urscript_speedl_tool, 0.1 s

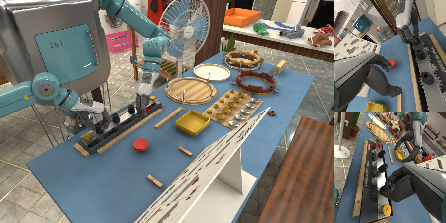R -245 491 555, 1 100 2, 97 -2 26, 14, tips 15 32 124, 24 61 125, 5 60 124. L -79 458 626, -1 100 0, 16 0 99, 61, tips 15 -9 124, 24 -85 125, 6 -85 125. Base. Camera 560, 1 60 80, 100 -1 0

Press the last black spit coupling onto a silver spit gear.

speedl(in_tool([0.000, 0.000, 0.000, 0.03, 0.02, 0.00]), a=5) # right
rq_move(215) # right
set_thumb([0.000, -0.034, 0.006]) # right
set_index([0.000, 0.018, 0.006]) # right
set_middle([0.000, 0.017, 0.005]) # right
speedl(in_tool([0.000, 0.000, 0.000, 0.00, 0.00, 0.00]), a=5) # left
rq_move(92) # left
set_thumb([0.000, 0.000, 0.000]) # left
set_index([0.000, 0.000, 0.000]) # left
set_middle([0.000, 0.000, 0.000]) # left
set_base([0.000, 0.000, 0.00])
